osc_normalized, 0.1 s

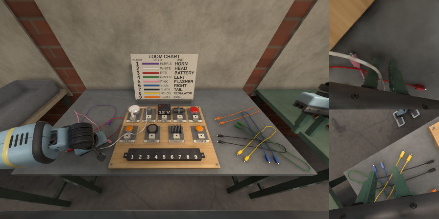R 395 -466 233, -28 8 -96, 30 96 0, 30. L 437 331 24, 25 24 -94, -59 81 5, 18. Base. Head 0 45. Camera 183 0 543, 71 0 -70, 0 -100 0

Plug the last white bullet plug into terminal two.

[0.000, 0.000, 0.000, 0.000, 0.000, 0.000, 0.46, 0.000, 0.000, 0.000, 0.000, 0.000, 0.000, 0.48, 0.000, 0.000, 0.000, 0.000, 0.000]
